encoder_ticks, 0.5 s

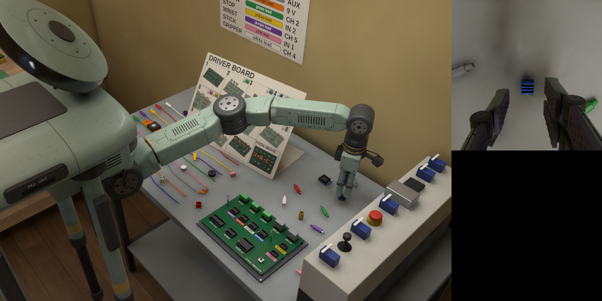R joints 9 104 93 53 77 96 4, 762 -391 58, 0 0 -100, -92 -39 0, 37. Torso joints 618. Base. Camera -153 -871 995, 51 58 -63, 74 -67 0
2150,3227,3105,2653,2928,3138,2099,37,618,0,0,2048

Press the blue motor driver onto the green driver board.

2142,3202,3116,2677,2940,3110,2087,26,618,0,0,2048
